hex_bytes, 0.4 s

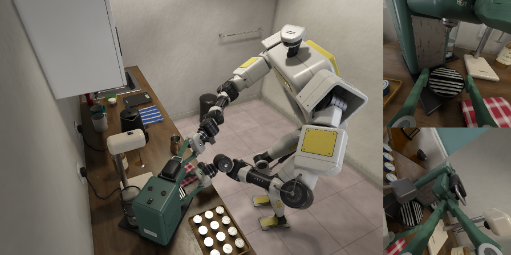R -78 726 688, -59 17 -79, -37 -92 7, 0. L -88 870 655, -85 33 -41, -43 0 90, 96. Camera 916, -1 61 79, 100 2 0

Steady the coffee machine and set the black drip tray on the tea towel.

8007FE7F4800800800FF980580877A8008008004DF
